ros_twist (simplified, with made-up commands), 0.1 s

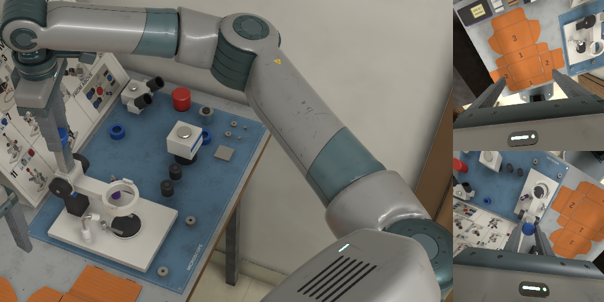R 725 -252 1048, 0 0 -100, -45 89 0, 32. L 588 32 1092, 0 0 -100, 0 -100 0, 128. Base. Camera 31 258 1969, 35 -54 -77, -84 -55 0

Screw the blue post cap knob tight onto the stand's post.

right_twist: {linear: {x: -0.002, y: 0.005, z: 0.001}, angular: {x: 0.01, y: 0.01, z: -1.02}}
right_gripper: {position: 0.027}
left_twist: {linear: {x: 0.000, y: 0.000, z: 0.000}, angular: {x: 0.00, y: 0.00, z: 0.00}}
left_gripper: {position: 0.128}
cmd_vel: {linear: {x: 0.000, y: 0.000}, angular: {z: 0.00}}
